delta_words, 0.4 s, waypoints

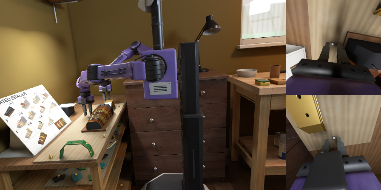R -320 389 1522, 0 100 0, -100 0 5, 26. L -401 402 1253, 0 100 0, 100 0 -5, 27. Base. Camera 444, -2 24 97, 100 8 0

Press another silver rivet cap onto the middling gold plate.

R down 14 away 2 tipaway 0 L down 1 tipaway 0 B500500500
